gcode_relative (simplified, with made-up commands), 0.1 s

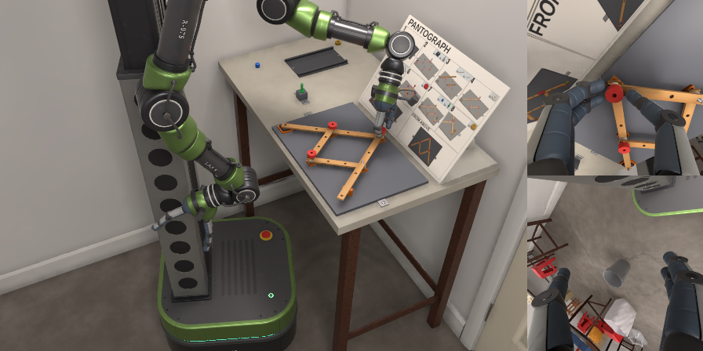R -81 -238 718, -52 -11 -85, 85 -6 -52, 126, tips 0 -75 146, 12 74 147, -12 74 147. L 494 -11 857, 0 1 -100, -51 -86 0, 29, tips 0 24 145, 12 -22 146, -12 -23 146. Base. Camera 125 -1244 1869, 2 73 -69, 100 -6 -4

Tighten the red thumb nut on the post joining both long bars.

T2 G91 G1 X0.5 Y0.0 Z0.5 A0.2 B0.1 C11.2 S29.3
